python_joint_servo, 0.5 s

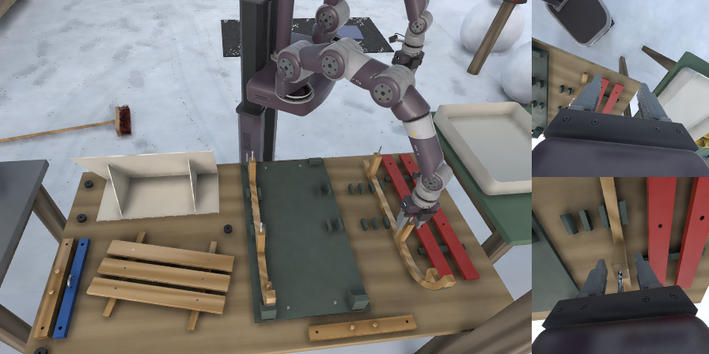R joints 20 65 16 60 0 39 39, 538 -363 104, 0 0 -100, 86 51 0, 50. L joints -10 6 30 112 -1 32 -36, 373 136 289, 1 0 -100, 72 69 1, 64. Torso joints 794. Base. Camera 345 -1122 994, -25 62 -74, 91 40 3
right.servo_j([0.350, 1.136, 0.273, 1.040, 0.000, 0.687, 0.686])
right.gripper.move(0.050)
left.servo_j([-0.169, 0.104, 0.523, 1.946, -0.009, 0.556, -0.630])
left.gripper.move(0.064)
torso.move(0.794)
base.move(0.000, 0.000, 0.000)

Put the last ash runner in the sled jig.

right.servo_j([0.350, 1.140, 0.273, 1.038, 0.000, 0.687, 0.685])
right.gripper.move(0.016)
left.servo_j([-0.169, 0.106, 0.523, 1.944, -0.009, 0.557, -0.630])
